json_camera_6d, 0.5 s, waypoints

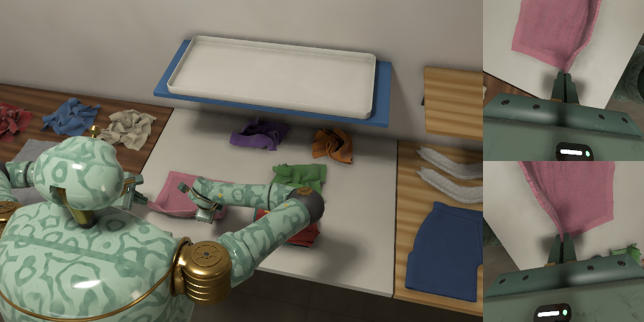R -94 160 1404, 4 35 93, 25 -91 34, 3. L -322 130 1440, 43 38 82, -9 92 -38, 2. Base. Camera 1217, -4 -67 -74
{"right": {"position": [-0.094, 0.160, 1.404], "rotation": [-0.967, -0.223, 0.122, 0.251, -0.908, 0.335], "gripper": 0.003}, "left": {"position": [-0.322, 0.130, 1.440], "rotation": [0.899, -0.087, -0.428, -0.091, 0.922, -0.377], "gripper": 0.002}, "base": [0.000, 0.000, 0.000]}

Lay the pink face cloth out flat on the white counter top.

{"right": {"position": [-0.102, 0.212, 1.407], "rotation": [-0.966, -0.228, 0.122, 0.257, -0.897, 0.359], "gripper": 0.005}, "left": {"position": [-0.330, 0.185, 1.443], "rotation": [0.901, -0.087, -0.425, -0.100, 0.911, -0.400], "gripper": 0.000}, "base": [0.000, 0.000, 0.000]}
